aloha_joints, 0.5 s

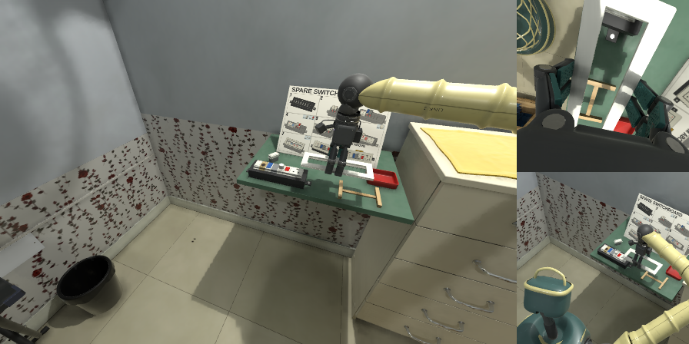R joints 124 48 67 105 112 86 -21, 717 -224 103, 1 2 -100, 95 -30 1, 87. Torso joints 448. Camera 138 3 465, 82 4 -57, 4 -100 0
[2.157, 0.835, 1.170, 1.824, 1.953, 1.504, -0.362, 0.78, 0.448]

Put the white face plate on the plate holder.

[2.165, 0.996, 1.131, 1.895, 1.890, 1.525, -0.440, 0.69, 0.447]
